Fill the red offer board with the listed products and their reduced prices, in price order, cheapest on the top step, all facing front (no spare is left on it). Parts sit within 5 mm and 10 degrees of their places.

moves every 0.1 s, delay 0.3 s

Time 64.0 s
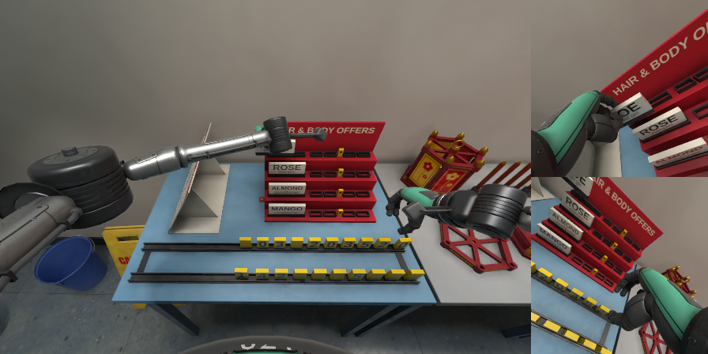C546 R583618324500600500501500600035t515522624i523572625m506572625r490540566l479539560e628535235 L504608379498596526507526404000t519442614i522422627m506464572r490460566l478461560e429560301 E500546

L464519461
L464519460
L464519460
L465518461e466499474
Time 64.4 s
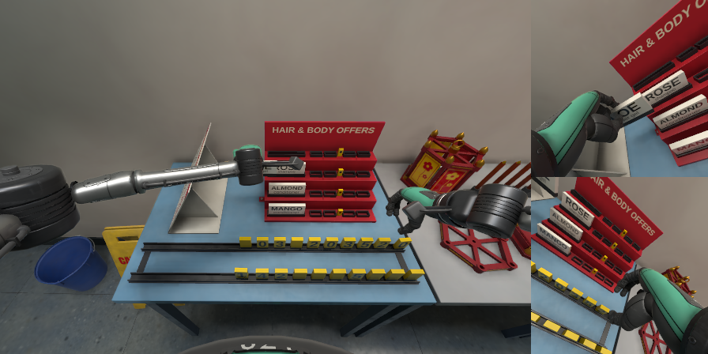C546 R583618324500600500501500600035t515522624i523572625m506572625r490540566l479539560e628535235 L489615363498597525508525404000t519442614i522422627m506464572r490460566l478461560e411563293 E500546

L464518462499499500500e468497473
L463519463e469496471
L462520465
L461521468
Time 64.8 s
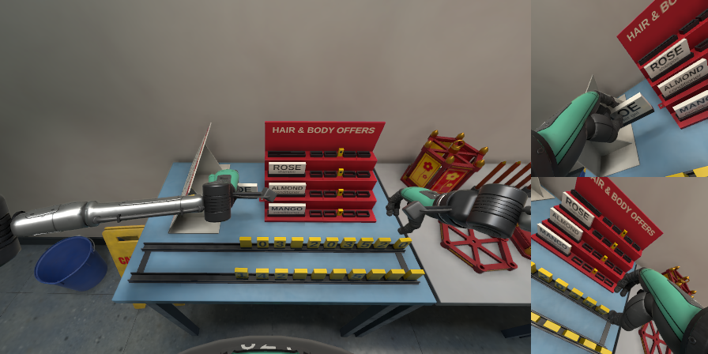C546 R583618324500600500501500600035t515522624i523572625m506572625r490540566l479539560e628535235 L475623348498597525508525404000t519442614i522422627m506464572r490460566l478461560e396563282 E500546

L459521471499500501500
L456522475
L455523481499499500500
L453524486
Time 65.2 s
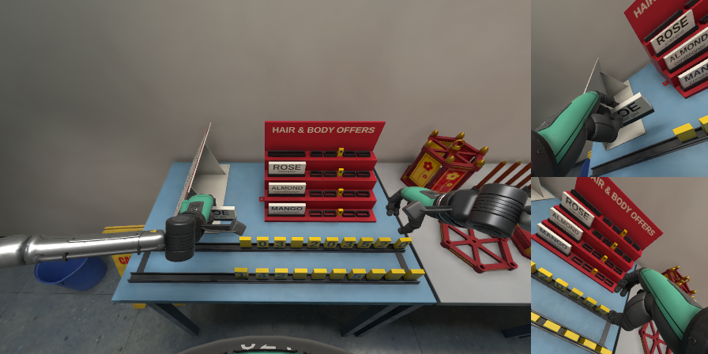C546 R583617324500600500501500600035t515522624i523572625m506572625r490540566l479539560e628535235 L458632334497597524509524403000t519442614i522422627m506464572r490460566l478461560e384561268 E500546

L452524494e488487478
L452524501e491487485
L457521506
L465518507499499500500
